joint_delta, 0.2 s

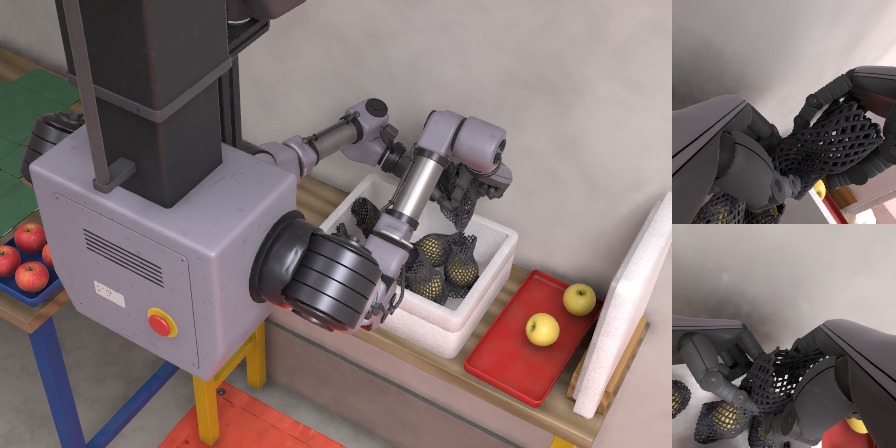R joints 34 -11 93 -6 -97 19, 608 -173 220, -9 26 -96, 97 -21 -15, 40, tips 15 20 125, 23 74 126, 5 77 125, -11 40 66, -27 37 60. L joints 53 -17 34 61 -68 -1, 613 -154 186, -49 -82 -31, -87 48 12, 6, tips 15 -34 124, 21 -54 125, 5 -55 125, -11 -40 65, -27 -38 59. Torso joints 518. Base. Camera -654 -622 1376, 63 36 -69, 52 -85 3

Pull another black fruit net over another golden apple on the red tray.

R500500500500500500482t500509500i499489500m500489500r500500500l500500499 L500500501499500501499t500500500i500501500m500500500r500500500l500500500
